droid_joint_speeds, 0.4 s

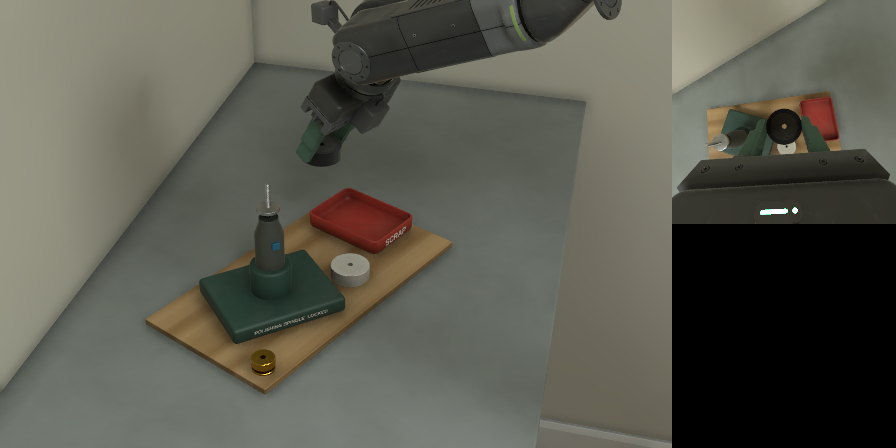R joints 20 39 76 -7 35 -166, 643 -302 187, 43 -24 -87, -48 -88 0, 49. Torso joints 479. Camera 356 798 828, 20 -81 -56, -97 -24 0

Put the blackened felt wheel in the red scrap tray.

[0.25, 0.28, 0.05, -0.05, -0.33, 0.05, 0.60, 0.000]
